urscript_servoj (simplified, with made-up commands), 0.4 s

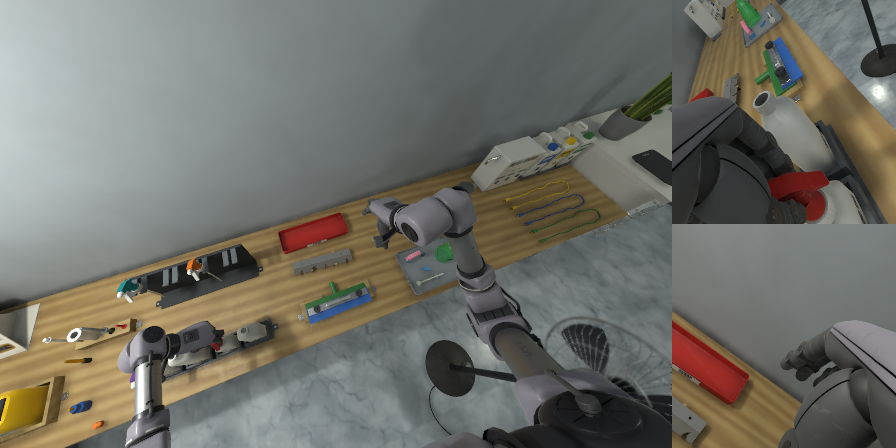R joints 14 28 126 -154 100 -164, 461 -235 475, 0 0 -100, 100 0 0, 96, tips 15 -12 123, 26 105 124, 5 106 125, -16 106 122, -40 102 103. L joints 7 26 71 63 -84 -98, 388 369 154, 1 -1 -100, -9 100 -1, 10, tips 15 -32 124, 21 -58 125, 5 -57 125, -12 -42 56, -28 -39 52. Torso joints 725. Base. Camera 221 -23 1040, 45 -17 -88, -35 -94 0
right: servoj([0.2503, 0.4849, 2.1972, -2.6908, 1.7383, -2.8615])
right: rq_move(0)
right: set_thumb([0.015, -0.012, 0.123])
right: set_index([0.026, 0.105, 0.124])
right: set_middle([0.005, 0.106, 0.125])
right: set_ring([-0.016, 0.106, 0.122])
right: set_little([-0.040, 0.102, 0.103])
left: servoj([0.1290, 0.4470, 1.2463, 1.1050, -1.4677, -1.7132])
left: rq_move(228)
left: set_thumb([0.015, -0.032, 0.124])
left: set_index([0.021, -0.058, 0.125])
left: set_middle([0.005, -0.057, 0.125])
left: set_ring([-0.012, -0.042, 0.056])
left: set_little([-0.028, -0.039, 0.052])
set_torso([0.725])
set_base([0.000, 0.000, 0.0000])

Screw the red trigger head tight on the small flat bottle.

right: servoj([0.2515, 0.4864, 2.1957, -2.6883, 1.7379, -2.8607])
left: servoj([0.1642, 0.4298, 1.2105, 1.0724, -1.5252, -1.7738])
left: rq_move(255)
left: set_thumb([0.020, -0.069, 0.106])
left: set_index([0.019, -0.038, 0.117])
left: set_middle([0.005, -0.040, 0.116])
left: set_ring([-0.012, -0.043, 0.056])
left: set_little([-0.027, -0.040, 0.051])
